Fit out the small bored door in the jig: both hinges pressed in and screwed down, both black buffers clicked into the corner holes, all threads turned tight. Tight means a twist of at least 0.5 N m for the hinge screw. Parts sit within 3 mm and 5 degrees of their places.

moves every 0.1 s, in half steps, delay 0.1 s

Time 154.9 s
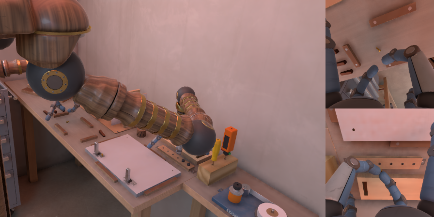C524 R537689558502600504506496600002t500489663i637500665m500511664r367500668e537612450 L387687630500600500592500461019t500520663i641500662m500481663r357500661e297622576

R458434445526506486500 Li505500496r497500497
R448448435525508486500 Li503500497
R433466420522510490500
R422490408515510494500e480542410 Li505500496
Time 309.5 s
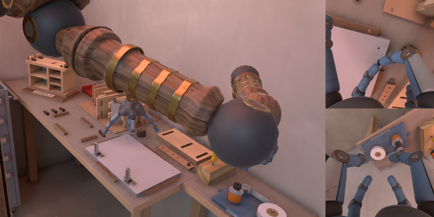C524 R584632464529595509551477583070t500455679i545500679m500545679r455500679e534555357 L477691594502600501480500598007t500513663i631500668m500487663r368500668e394560614

L479512512
L490512503
L496510500
L498506501
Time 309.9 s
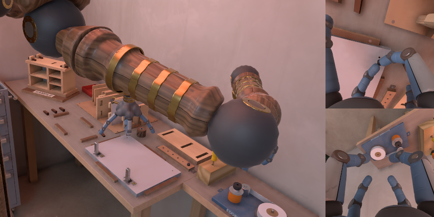C524 R584632464529595509551477583070t500455679i545500679m500545679r455500679e534555357 L474694596500600499480501598007t500513663i631500668m500487663r368500668e391561615

L498504501
hold
hold
hold
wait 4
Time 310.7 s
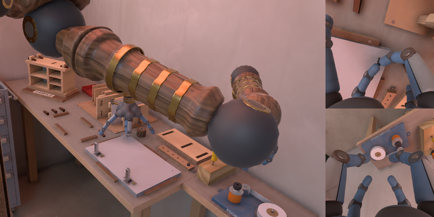C524 R584632464529595509551477583070t500455679i545500679m500545679r455500679e534555357 L474695596500600500480501598007t500513663i631500668m500487663r368500668e391562614

L499502498
L498506496
L498506496
L496504497
L497504499
